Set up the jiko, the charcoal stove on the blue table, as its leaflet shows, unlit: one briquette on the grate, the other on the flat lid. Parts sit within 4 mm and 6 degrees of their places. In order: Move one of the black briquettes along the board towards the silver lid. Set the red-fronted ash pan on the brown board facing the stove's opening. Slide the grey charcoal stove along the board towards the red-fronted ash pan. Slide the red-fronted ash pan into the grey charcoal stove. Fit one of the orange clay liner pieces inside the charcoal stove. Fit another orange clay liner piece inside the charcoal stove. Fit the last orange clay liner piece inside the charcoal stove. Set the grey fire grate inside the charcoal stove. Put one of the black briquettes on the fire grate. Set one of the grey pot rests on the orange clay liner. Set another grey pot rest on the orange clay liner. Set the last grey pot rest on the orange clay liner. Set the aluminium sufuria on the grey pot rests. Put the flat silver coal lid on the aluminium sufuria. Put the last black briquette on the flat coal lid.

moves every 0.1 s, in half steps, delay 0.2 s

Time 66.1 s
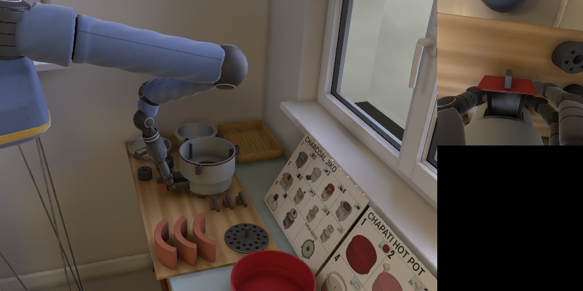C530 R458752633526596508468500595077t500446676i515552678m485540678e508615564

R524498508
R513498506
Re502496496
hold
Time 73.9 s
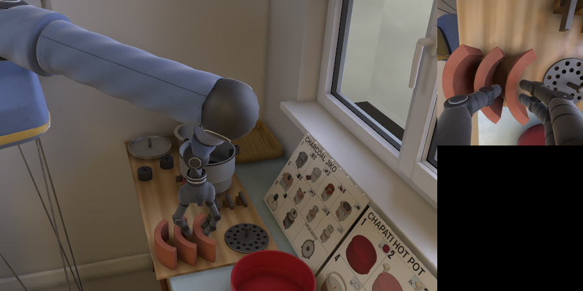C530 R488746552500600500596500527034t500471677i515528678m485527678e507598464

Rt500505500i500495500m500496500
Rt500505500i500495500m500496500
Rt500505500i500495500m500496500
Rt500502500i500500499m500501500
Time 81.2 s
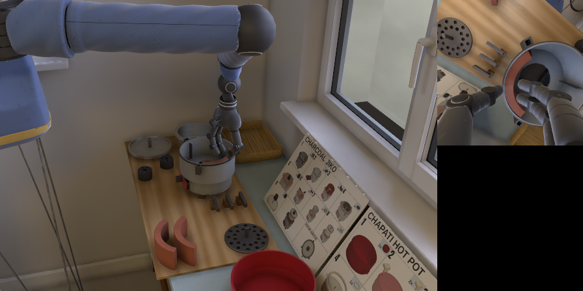C530 R510717625497600501428497569029t500474676i515525678m485524678e520578530

R436492406515468467500e500492398
R429506398518464461500e498504400
R426516397513464461500
R427520399507464465500
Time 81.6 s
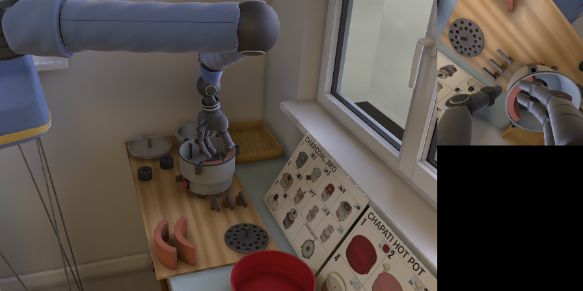C530 R499714608517598513415508552030t500473676i515525678m485525678e520574511

R429522403497464476500e489534426
R431522402489466486500e488526436
R431524402483466492500e490522443
R431524402482466495500e487522442
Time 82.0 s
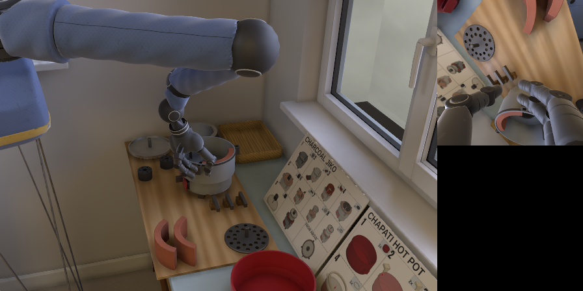C530 R486718589530593520408523532030t500473676i515525678m485525678e519579499

R431522402482468495500e486526440
R431524402483468496500e481530429
R435522404480466506500e467542398
R438524409476468518500e456556377
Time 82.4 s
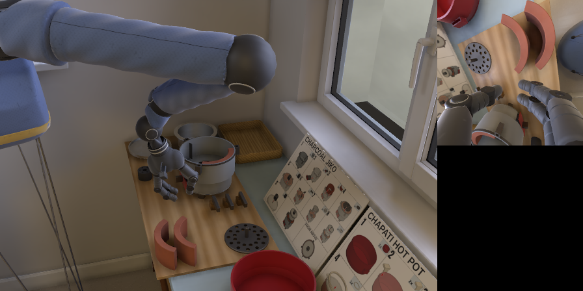C530 R473723568530594516405530505030t500473676i515525678m485525678e517585488

R445522416475470528500e445556367
R452526427478474533500e446546383
R467528452486482530500e459526424
R483528477490490522500e483510461
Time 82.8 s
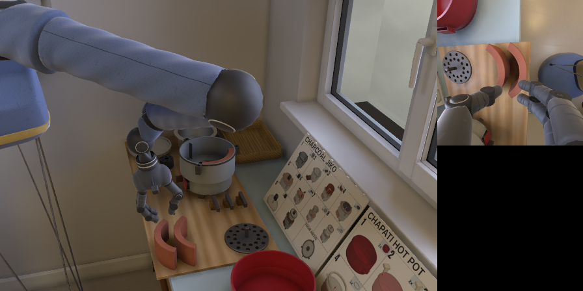C530 R460729548515599506404516478030t500473676i515525678m485525678e509595467

R495516496494496513500
R497504502499500506500
hold
hold
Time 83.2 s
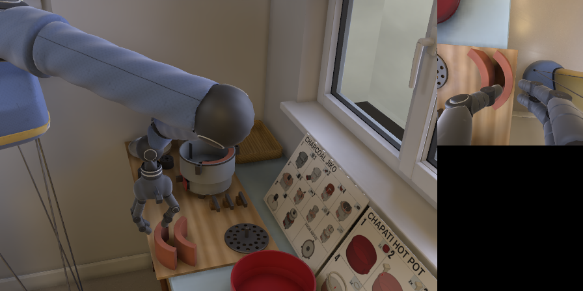C530 R457734543501600500404501471030t500473676i515525678m485525678e505599459

hold
hold
hold
hold
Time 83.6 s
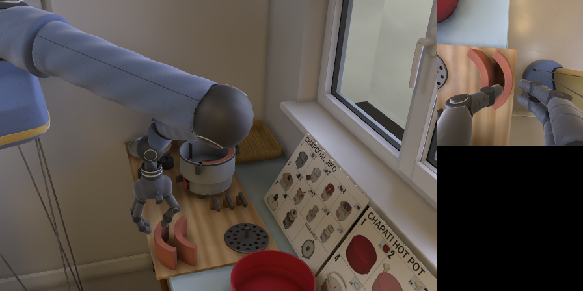C530 R457734543500600501404501472030t500473676i515525678m485525678e504599458

hold
hold
R498498501
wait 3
R500510504498500501500t500498500i500502500m500502500
R501526506
R500536504
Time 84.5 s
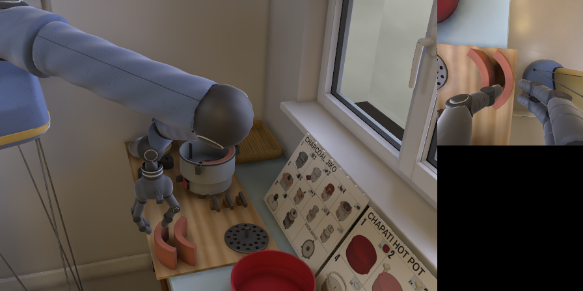C530 R457734543500600501404501472030t500473676i515525678m485525678e504599458

R498538501
R497534499
R497528499
R498514501
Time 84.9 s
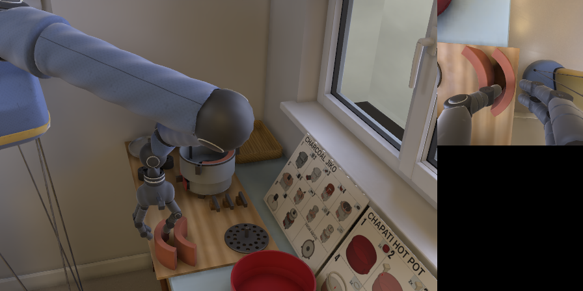C530 R458742544500600500404499472033t500471676i515527678m485527678e504604461

hold
hold
Rt500503500i500496500m500496500
Rt500504500i500495500
Ri500495500m500496500
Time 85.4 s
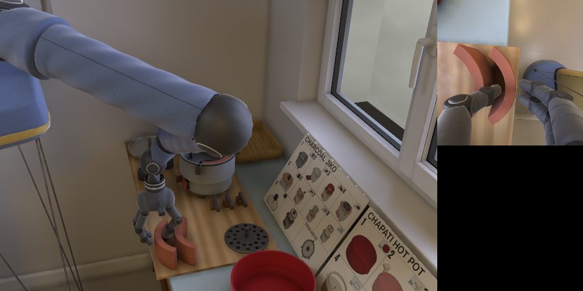C530 R458746544500600500404500472033t500471676i515527678m485527678e504605461

Rt500504500i500495500m500496500
Rt500504500i500495500m500496500
Rt500504500i500495500m500496500
Rt500504500i500495500m500496500
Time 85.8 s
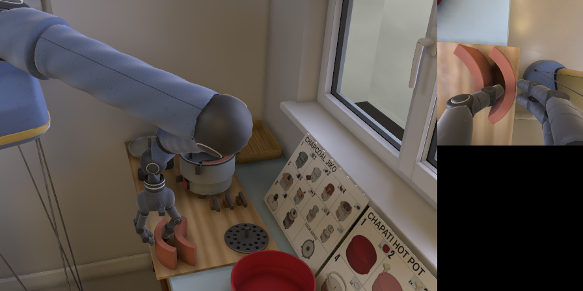C530 R458745544500600500404500472024t500476676i515522678m485523678e504605461

Rt500504500i500500499m500496500
Rt500501500i500500499m500496500
Rt500503499i500494498m500497499
Rt500513495i500486496m500490496
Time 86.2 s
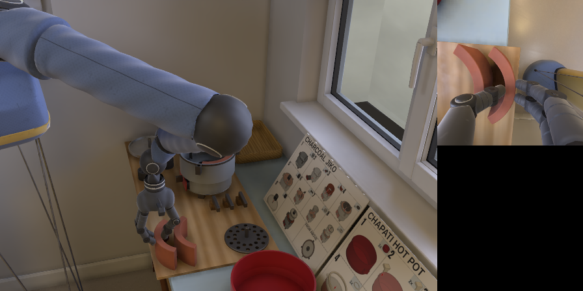C530 R458745544500600500404500472016t500480676i515520678m485518678e504605461

Rt500522490i500480493m500483493
R498494501t500524488i500479492m500482492
R498474501t500524488m500481492
R498448504499502498500e504470491
R498416508499504498500e506454494
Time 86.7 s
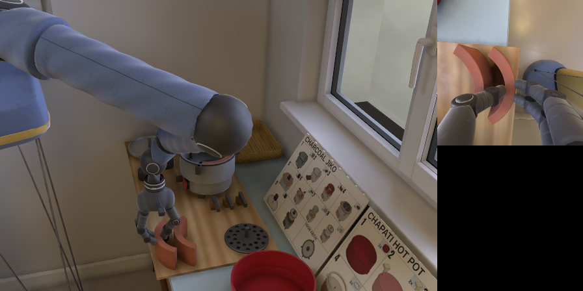C530 R458745544500600500404500472013t500482676i515517678m485517677e504605461

R502392518500508500500e507442496
R507380533500516500500e513438509
R515382550497524499500e523442533
R524394572497536499500e532444558
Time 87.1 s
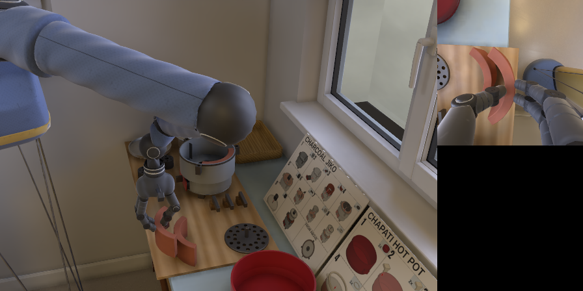C530 R458730546500600500403500475012t500482676i515517678m485517677e506597460

R530410590497544499500e537446578
R534428604497552499500e538452594
R538444613497558499500
R538462618500560500500
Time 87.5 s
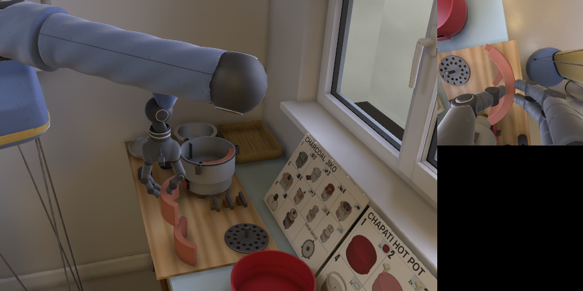C530 R463709559500600500400500499012t500482676i515517678m485517677e512585472

R538476620500560500500
R539482622499562498500e521460617
R542486623501562497500e518452616
R542488623501562497500
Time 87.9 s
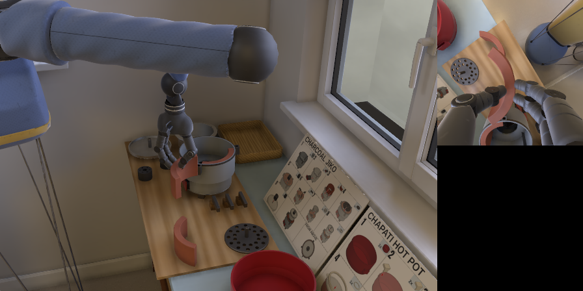C530 R472702584499600499409499541012t500482676i515517678m485517677e518580494

R539490619502562499500
R540488621502562499500
R539490619501560497500
R538490618501560497500
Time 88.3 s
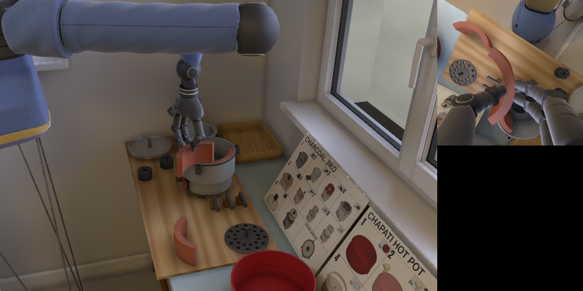C530 R482700613499600499441500581012t500482676i515517678m485517677e520576523

R538488618501560497500
R539492615501560497500
R537494611501558497500e482458603
R534498604501554497500e477438606
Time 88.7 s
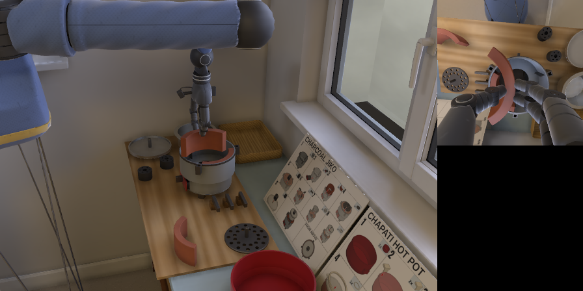C530 R490699635499600499476501597012t500482676i515517678m485517677e519578538

R533494597501548497500e476464593
R520508565501534497500e486506556
R512516535501520497500
R505510511502508499500
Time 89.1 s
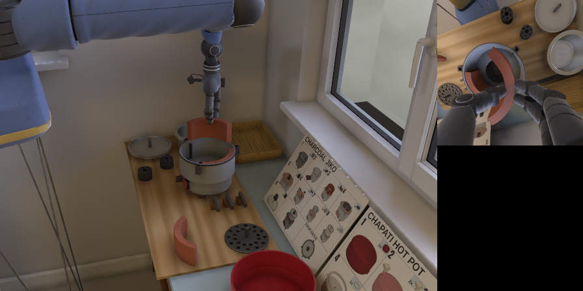C530 R497700658499600499516501599012t500482676i515517678m485517677e514571560

R501500502
hold
hold
hold
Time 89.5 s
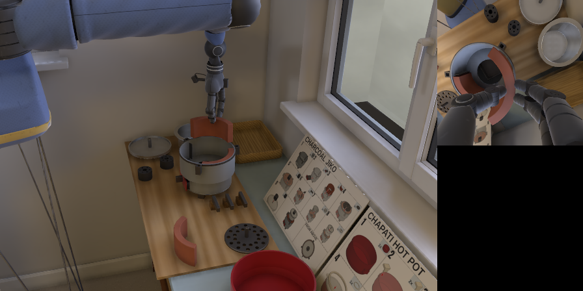C530 R500702662499600500525501597012t500482676i515517678m485517677e513573564

hold
hold
hold
hold
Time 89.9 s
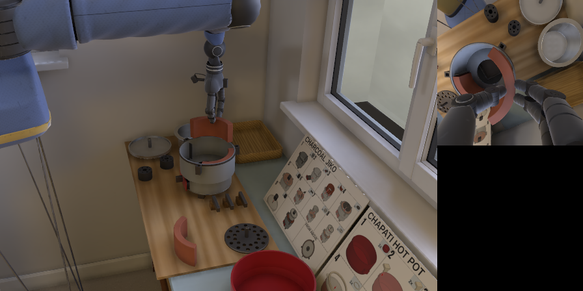C530 R499702662499600500525500597012t500482676i515517678m485517677e513574564

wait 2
R496494500
hold
R497494499
hold
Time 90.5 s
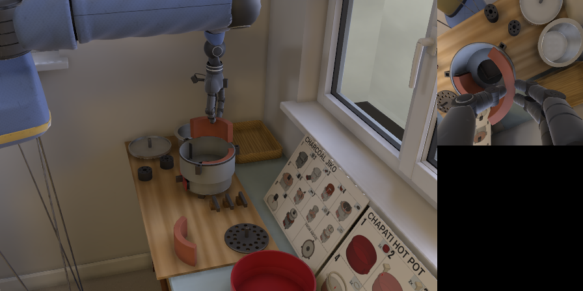C530 R499702662499600500525500597012t500482676i515517678m485517677e513574564

hold
R497502499500502500500
R496508498
R496512498
R497512499
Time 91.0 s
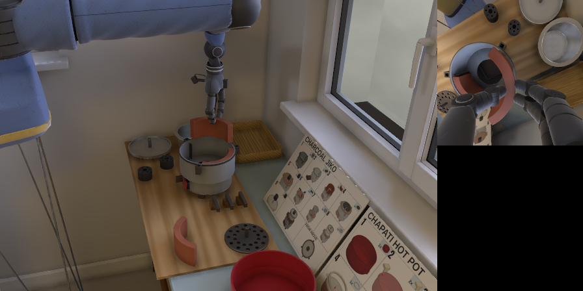C530 R500704662499600500526500597012t500482676i515517678m485517677e514575563

R498510501
R497506502
R497504502
R498504504501500497500
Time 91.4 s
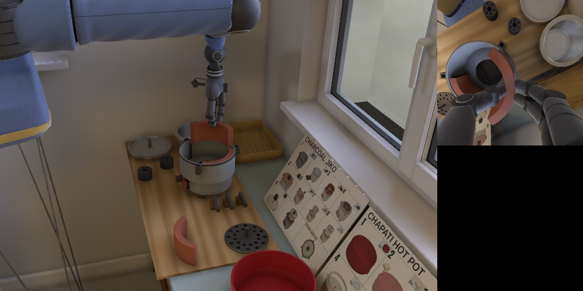C530 R500707662499600500526500597012t500482676i515517678m485517677e513576564

R498508504
R497512502
R497520499
R497528499e497522507
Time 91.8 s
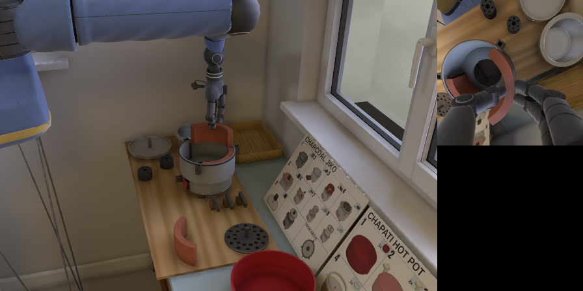C530 R500709662500600500526500597012t500482676i515517678m485517677e513578564

R497532499e496524509
R497530499e496522509
R497524499e497520507
R497518499e498518504
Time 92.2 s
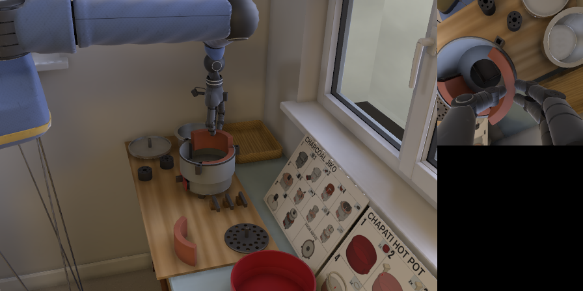C530 R500716662500600500526500597012t500482676i515517678m485517677e513582565

R497510499e498512504
R497502499
hold
hold
